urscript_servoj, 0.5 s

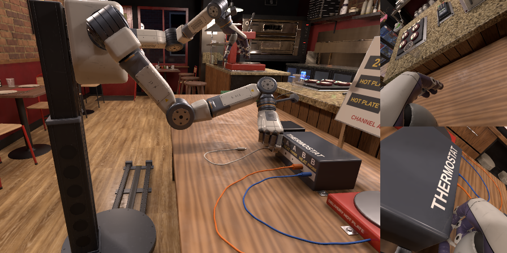R joints 34 7 10 74 -39 -111 88, 551 -434 28, 1 0 -100, -39 -92 0, 0, tips 16 37 105, 19 57 107, 7 45 63, -10 43 56, -22 41 51. L joints 88 4 -66 78 47 -98 63, 620 -62 331, 0 0 -100, -100 0 0, 96, tips 15 12 123, 21 -106 124, 4 -106 125, -13 -107 122, -28 -104 102. Torso joints 728. Base. Camera 29 -988 347, 35 88 -32, 93 -36 2
servoj([0.5955, 0.1187, 0.1696, 1.2830, -0.6856, -1.9381, 1.5311]) # right
rq_move(255) # right
set_thumb([0.016, 0.037, 0.105]) # right
set_index([0.019, 0.057, 0.107]) # right
set_middle([0.007, 0.045, 0.063]) # right
set_ring([-0.010, 0.043, 0.056]) # right
set_little([-0.022, 0.041, 0.051]) # right
servoj([1.5310, 0.0652, -1.1536, 1.3684, 0.8209, -1.7158, 1.0976]) # left
rq_move(0) # left
set_thumb([0.015, 0.012, 0.123]) # left
set_index([0.021, -0.106, 0.124]) # left
set_middle([0.004, -0.106, 0.125]) # left
set_ring([-0.013, -0.107, 0.122]) # left
set_little([-0.028, -0.104, 0.102]) # left
set_torso([0.728])
set_base([0.000, 0.000, 0.0000])

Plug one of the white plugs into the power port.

servoj([0.6327, 0.1227, 0.1721, 1.2216, -0.6847, -1.9179, 1.5486]) # right
set_thumb([0.020, 0.053, 0.094]) # right
set_index([0.023, 0.038, 0.093]) # right
set_ring([-0.010, 0.044, 0.055]) # right
set_little([-0.021, 0.041, 0.051]) # right
servoj([1.5301, 0.0618, -1.1548, 1.3548, 0.8206, -1.7084, 1.0910]) # left
set_base([0.000, 0.000, 0.0001])
